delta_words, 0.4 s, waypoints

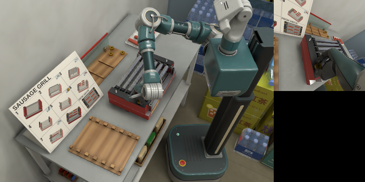R 22 1067 765, 0 100 0, -34 0 94, 18, tips 12 31 123, 22 65 125, 4 64 124, -13 61 122, -28 63 109. Base. Camera 1196, 1 79 61, 100 -1 0

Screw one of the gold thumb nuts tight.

R right 0 cw 40 close 15t509527490i499485495m500494498r500500500 B500500500
